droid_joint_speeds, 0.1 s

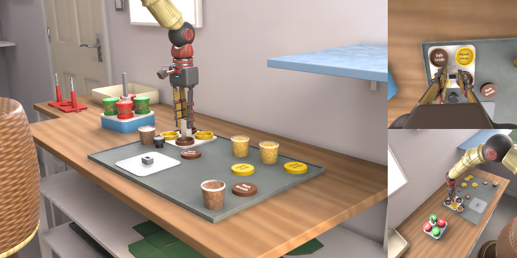R joints 6 37 29 75 0 39 -6, 684 -68 870, 0 0 -100, 0 -100 0, 27. Torso joints 283. Base. Camera -173 -1149 1259, 61 74 -29, 76 -64 -4

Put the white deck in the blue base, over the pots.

[-0.01, -0.21, -0.05, 0.09, 0.00, 0.16, 0.01, 1.00, 0.000, 0.000, 0.000, 0.00]
